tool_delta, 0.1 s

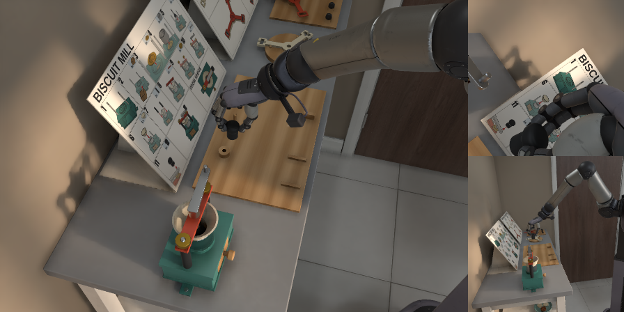R -7 664 588, -16 99 2, -98 -16 12, 20, tips 13 21 104, 20 54 105, 5 54 105, -9 36 47. Base. Camera 893, 0 79 61, 100 1 0

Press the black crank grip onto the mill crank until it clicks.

R560535490501502483485t501514497i499493498m501493497r500500500 B500500500
